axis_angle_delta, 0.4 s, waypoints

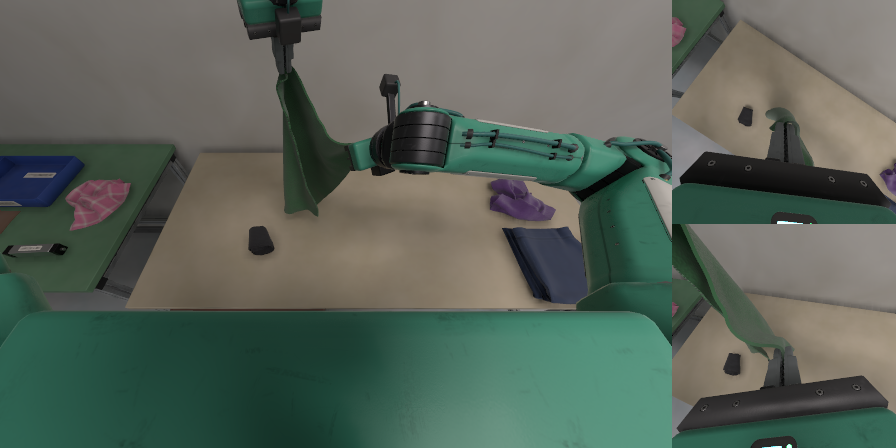R 526 -48 1213, 68 31 -66, 42 -91 1, 3. L 596 97 1359, 38 18 -91, 40 -91 -1, 3. Base. Head 0 57. Camera 126 0 1549, 54 0 -84, 0 -100 0

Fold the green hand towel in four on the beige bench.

right position: -1.5 -2.0 2.0; rotation: -0.29 0.40 0.87 9.6; gripper: 0.0
left position: -2.2 0.3 -0.3; rotation: -0.03 0.06 -1.00 15.6; gripper: 0.2
base: 0.0 0.0 0.0
head: 0.1 0.0
